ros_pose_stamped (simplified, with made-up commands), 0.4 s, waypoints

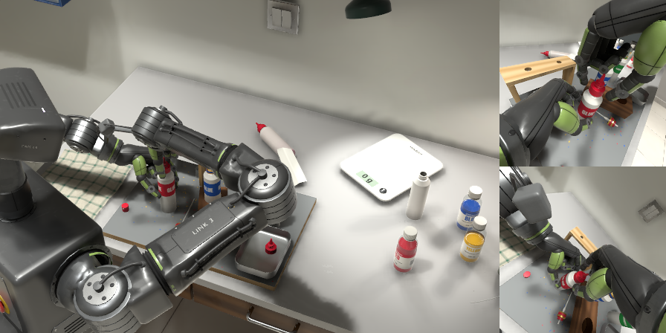R 403 85 150, -1 0 -100, 81 59 0, 20, tips 15 22 124, 15 71 126, 6 44 74, -10 40 66, -21 40 59. L 403 90 75, -7 -76 -64, -100 10 0, 19, tips 15 -23 124, 15 -69 125, 7 -45 63, -10 -43 56, -22 -42 51. Base. Camera -291 -846 1187, 53 51 -67, 69 -72 0
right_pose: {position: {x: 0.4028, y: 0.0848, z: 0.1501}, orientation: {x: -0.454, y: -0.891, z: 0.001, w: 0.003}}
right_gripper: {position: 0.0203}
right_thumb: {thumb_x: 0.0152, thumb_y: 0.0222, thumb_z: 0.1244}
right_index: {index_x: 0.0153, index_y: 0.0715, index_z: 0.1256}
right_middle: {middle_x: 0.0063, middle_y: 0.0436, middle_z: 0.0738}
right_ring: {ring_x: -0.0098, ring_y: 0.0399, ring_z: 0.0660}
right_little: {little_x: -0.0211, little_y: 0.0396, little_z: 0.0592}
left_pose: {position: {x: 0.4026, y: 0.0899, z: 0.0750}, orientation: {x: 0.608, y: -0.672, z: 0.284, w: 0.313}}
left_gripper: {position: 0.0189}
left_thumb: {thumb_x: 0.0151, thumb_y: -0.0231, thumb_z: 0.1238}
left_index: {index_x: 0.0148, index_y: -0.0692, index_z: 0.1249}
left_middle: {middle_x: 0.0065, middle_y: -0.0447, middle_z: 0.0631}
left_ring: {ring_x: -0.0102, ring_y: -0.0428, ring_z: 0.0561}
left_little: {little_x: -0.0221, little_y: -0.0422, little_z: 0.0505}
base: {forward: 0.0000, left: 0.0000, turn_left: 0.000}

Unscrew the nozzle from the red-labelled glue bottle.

right_pose: {position: {x: 0.4030, y: 0.0857, z: 0.1495}, orientation: {x: -0.780, y: -0.626, z: 0.001, w: 0.001}}
right_gripper: {position: 0.0131}
right_thumb: {thumb_x: 0.0152, thumb_y: 0.0272, thumb_z: 0.1244}
right_index: {index_x: 0.0153, index_y: 0.0655, index_z: 0.1256}
right_middle: {middle_x: 0.0062, middle_y: 0.0435, middle_z: 0.0740}
right_ring: {ring_x: -0.0099, ring_y: 0.0399, ring_z: 0.0662}
right_little: {little_x: -0.0209, little_y: 0.0396, little_z: 0.0593}
left_pose: {position: {x: 0.4027, y: 0.0900, z: 0.0747}, orientation: {x: 0.608, y: -0.672, z: 0.285, w: 0.312}}
left_gripper: {position: 0.0037}
left_thumb: {thumb_x: 0.0158, thumb_y: -0.0420, thumb_z: 0.1189}
left_index: {index_x: 0.0172, index_y: -0.0511, index_z: 0.1199}
left_middle: {middle_x: 0.0066, middle_y: -0.0448, middle_z: 0.0631}
left_ring: {ring_x: -0.0106, ring_y: -0.0423, ring_z: 0.0557}
left_little: {little_x: -0.0217, little_y: -0.0422, little_z: 0.0503}
